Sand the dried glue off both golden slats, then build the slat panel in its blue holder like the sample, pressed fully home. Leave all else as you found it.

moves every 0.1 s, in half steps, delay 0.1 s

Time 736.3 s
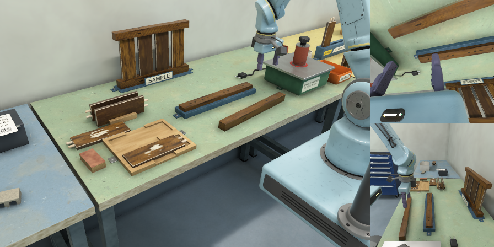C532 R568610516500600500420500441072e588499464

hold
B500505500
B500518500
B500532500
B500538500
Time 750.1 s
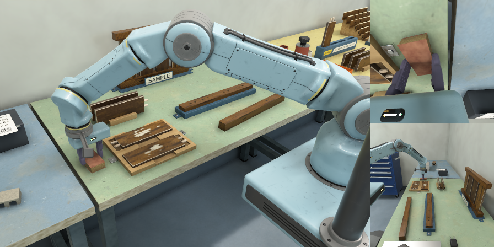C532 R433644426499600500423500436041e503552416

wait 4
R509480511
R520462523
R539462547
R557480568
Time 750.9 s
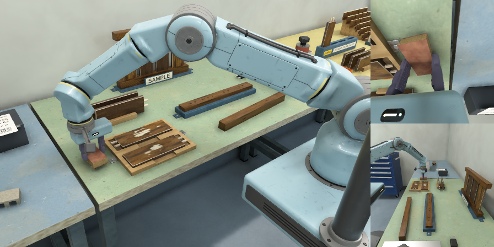C532 R436639430499600500423499436041e507544419

R565488578
R563490573
R553498561
R539508544
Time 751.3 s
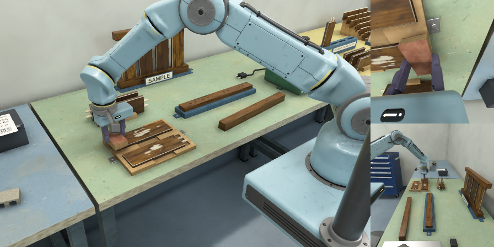C532 R449637444499600500423499436041e512536427

R520516523
R506520508
R500514500
hold
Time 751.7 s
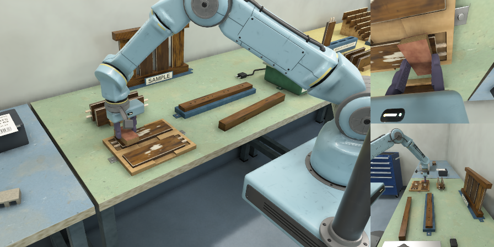C532 R454639450500600500423500436041e514536431

hold
R529506522
R560506544
R575504557
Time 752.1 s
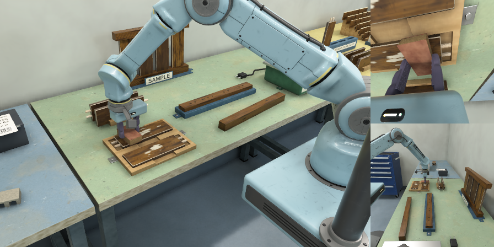C532 R458639453499600500423500436041e515534432

R575506554
R575506554
R576506555
R576506555
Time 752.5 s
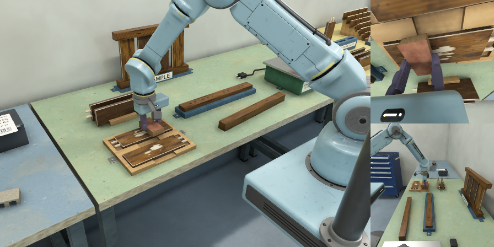C532 R476639466499600501423500436041e524526442

R566506549
R519506514
R468506475
R439506455
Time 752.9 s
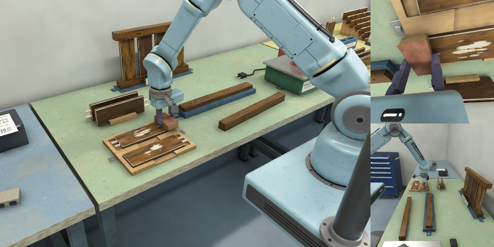C532 R480639470500600501423500436042e526525445

R434504451
R436504452
R437504451
R436504452
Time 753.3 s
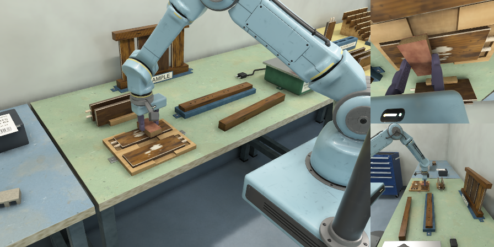C532 R467640460500600501423500436041e519530437

R436504452
R437504454
R444504457
R489504491
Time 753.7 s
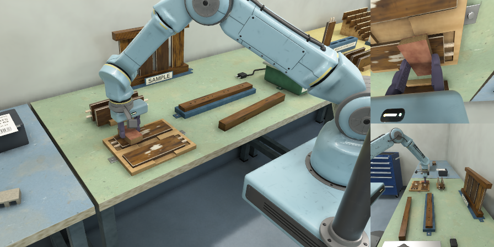C532 R455640451500600501423500436041e515534432

R534506524
R561506545
R564506548
R563506547
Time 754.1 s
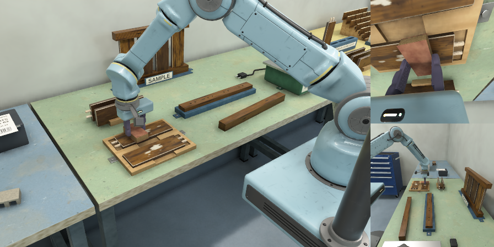C532 R462640456499600500423500436041e517532434

R566506549
R564506548
R564506548
R564506548
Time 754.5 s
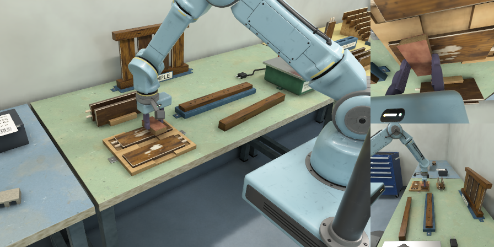C532 R475640466499600501423500436041e523527441

R555506540
R508506507
R458506469
R430506447
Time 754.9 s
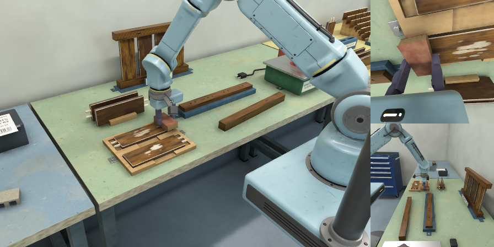C532 R481640471500600500423500436041e527525446

R425506443
R424506445
R423506442
R425506443
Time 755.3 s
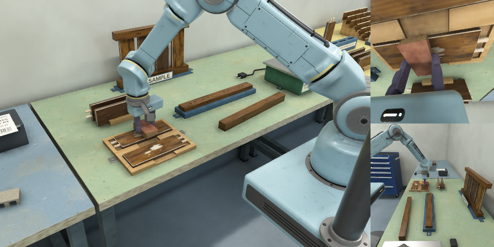C532 R465640459500600501423500436041e520530437

R430506447
R457506468
R485506487
R495506496
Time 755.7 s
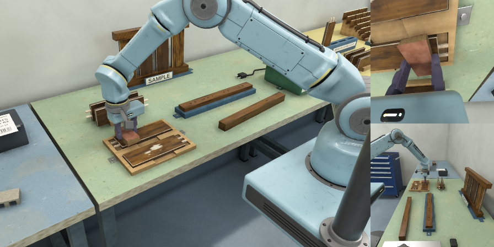C532 R454640451500600500423500436041e514536431

R497506497500500500500
hold
R498504496
R502494489
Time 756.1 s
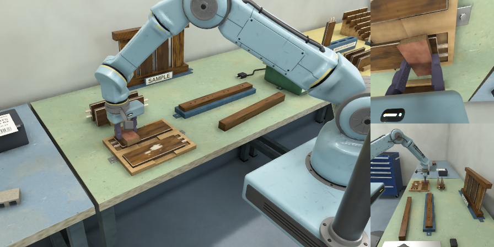C532 R454640451500600501423500436041e513536430

R507482477
R519480453
R533490431
R539500415
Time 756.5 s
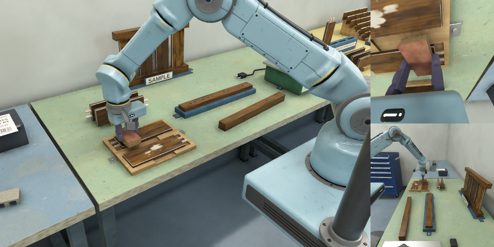C532 R458637441500600500423500436041e516529424

R538508419
R523516449
R514520481
R526514512
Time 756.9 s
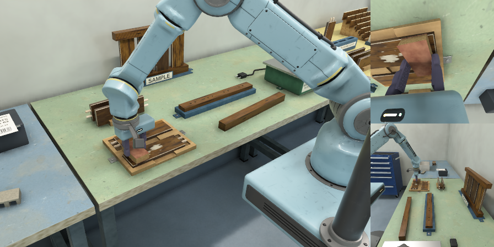C532 R464639429500600501423500436041e517526418

R546504532
R557504544
R557504544
R558504543
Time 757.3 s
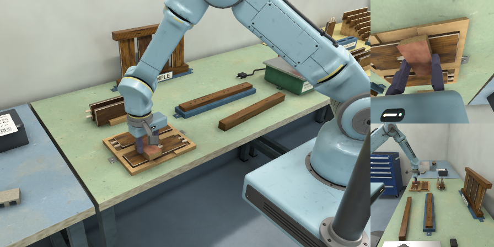C532 R473640435499600501423500436041e520523422

R560504544
R557504544
R548504536
R508504507
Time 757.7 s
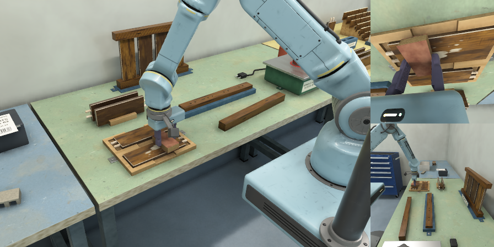C532 R485640444499600501423500436041e525519429

R464506474
R439506455
R437504454500500500490
R437500454500500500490
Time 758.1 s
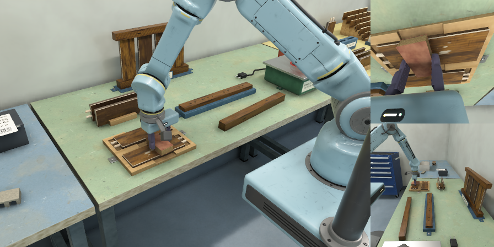C532 R476640438500600501423500436041e521522424

R437500454500500500490
R439500458
R448500463
R492502493
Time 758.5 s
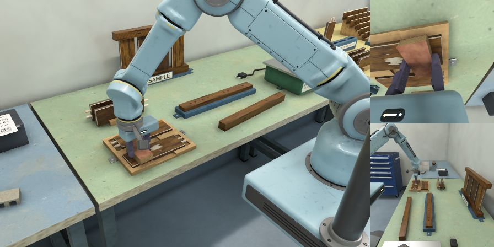C532 R465640429500600501423501436041e517526418

R537502527
R559502545
R563502547
R563502546
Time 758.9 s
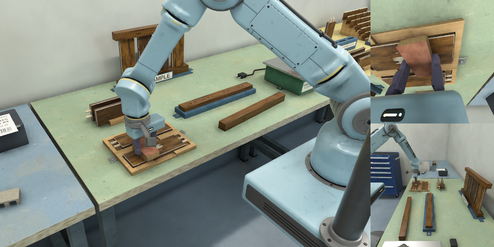C532 R472640435500600501423500436041e519524421

R561502545
R561502545
R554502539
R512502510
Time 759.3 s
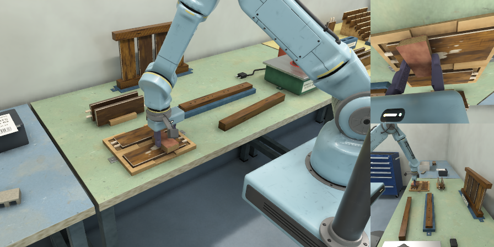C532 R485640444500600501423500436041e525520428

R466502476
R443502456
R443502456
R443502459
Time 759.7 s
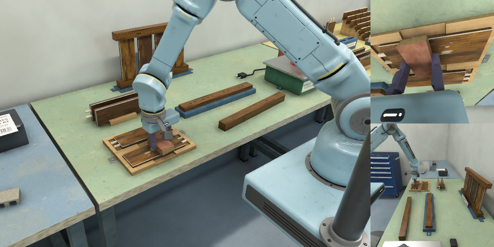C532 R479640440500600501423501436041e523521426

R443502459
R442502457
R447502460
R467502474
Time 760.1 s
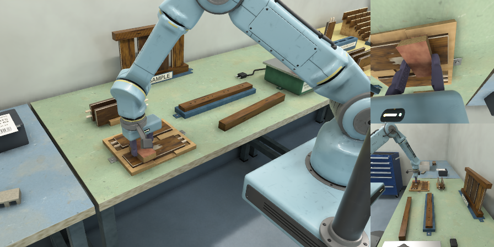C532 R467640431500600501423501436041e518525419

hold
hold
hold
R526504519
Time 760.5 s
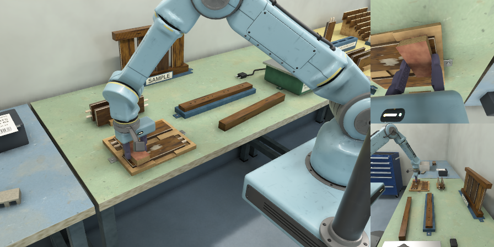C532 R464640428500600501423501436041e516527417

R550504538
R560504547
R558504543
R558504543
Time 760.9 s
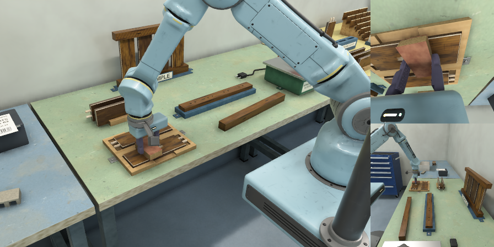C532 R475641437500600501423500436041e521523423

R560504544
R557504544
R550506538
R513506509
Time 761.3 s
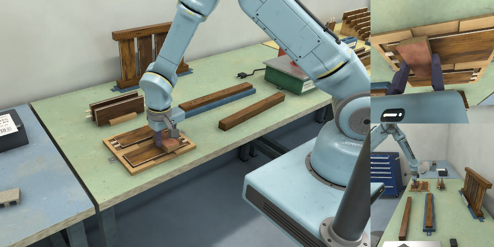C532 R486641445500600501423500436041e524520428

R470506477
R444506457
R442504457
R442502457
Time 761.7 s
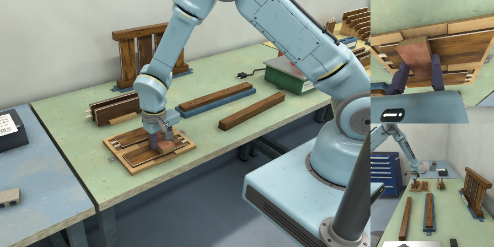C532 R479641440501600501423501436041e523521426

R442502457
R443504459
R447504460
R465504473
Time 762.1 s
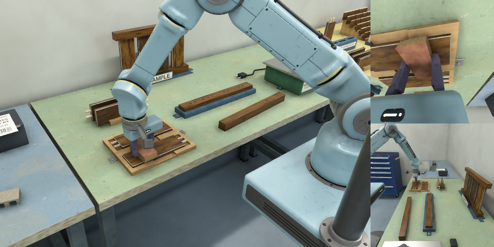C532 R466641430501600501423501436041e517527418

hold
hold
hold
R483488498
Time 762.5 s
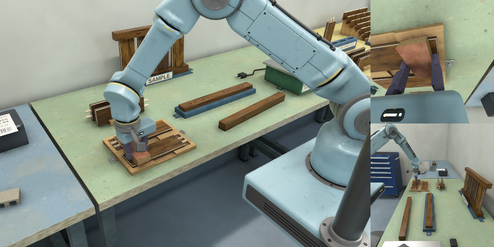C532 R465641429500600501423501436041e516527417

R463478497
R437488496
R416506493
R404516491
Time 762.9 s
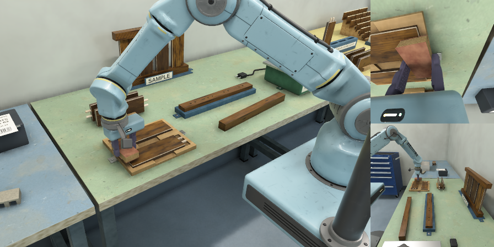C532 R454639428500600500423501436041e514530416

R406516493499500502500
R422520493
R440524496
R470522498
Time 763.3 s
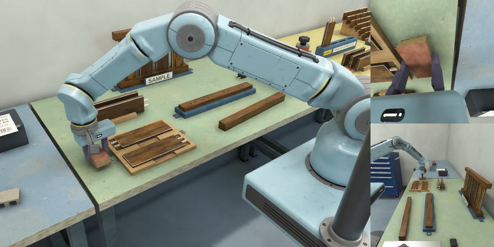C532 R434643426500600500423500436041e504550415

R492520501
R500510500
hold
hold
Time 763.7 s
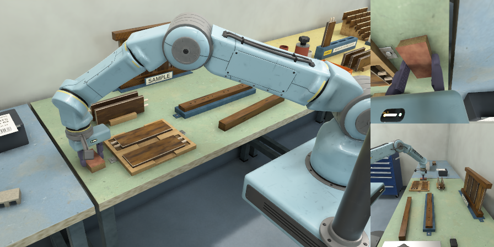C532 R433646426500600500423500436041e503553415

R500502500500500500513
hold
hold
hold
hold
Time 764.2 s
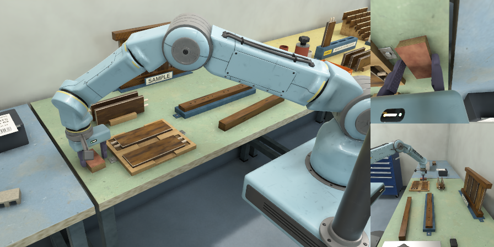C532 R433646426500600500423500436054e503553415

hold
R498486499
R494464495
R494454498502508501503
R502460504504522501500
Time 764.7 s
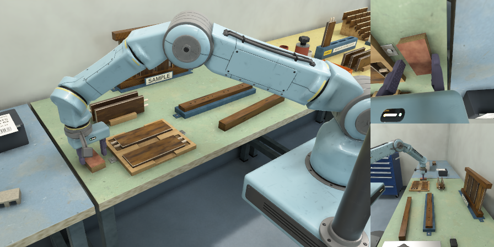C532 R432641426500600500423500436054e504550414

R508464512506532500500
R514464517508536499500
R517462523508536499503
R523462525507534501500
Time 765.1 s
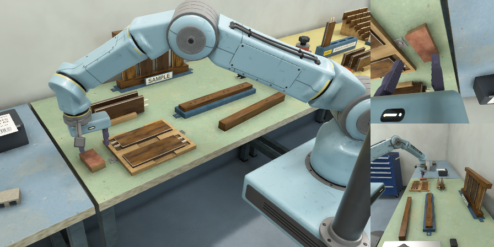C532 R435633429500600506410502457059e506543411

R526466528507534501500
R529470525507534498500
R530474526508536497505
R533476529510536498500
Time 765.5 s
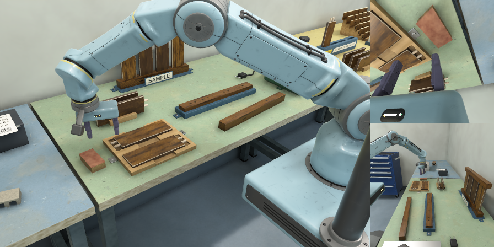C532 R440626434502599510402504479060e509538409

R536482526508534499500
R537486524507534498500
R539492526508534497504
R542498525510534498500
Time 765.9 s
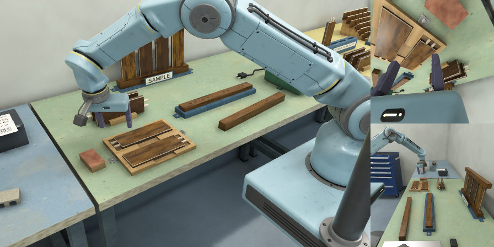C532 R448622440506599515400505507065e512533407

R543504521508534499500
R545508521507536498500
R545512518508534497503
R545518518508534497500
